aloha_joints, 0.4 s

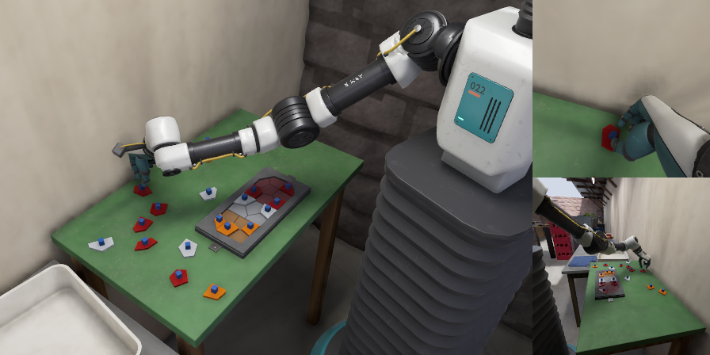R joints 37 29 41 -12 -66 79, 502 -622 902, 10 0 -100, 1 -100 0, 12, tips 14 28 124, 15 66 126, 6 44 74, -10 40 66, -22 39 59. Torso joints 448. Base. Camera 825 344 1726, -47 -61 -64, -81 59 3
[0.651, 0.510, 0.709, -0.216, -1.147, 1.385, 0.12, 0.014, 0.028, 0.124, 0.015, 0.066, 0.126, 0.006, 0.044, 0.074, -0.010, 0.040, 0.066, -0.022, 0.039, 0.059, 0.448, 0.000, 0.000, 0.000]

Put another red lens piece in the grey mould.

[0.654, 0.505, 0.688, -0.223, -1.132, 1.393, 0.12, 0.015, 0.027, 0.124, 0.015, 0.066, 0.126, 0.006, 0.044, 0.074, -0.010, 0.040, 0.065, -0.021, 0.039, 0.059, 0.448, 0.000, 0.000, 0.000]
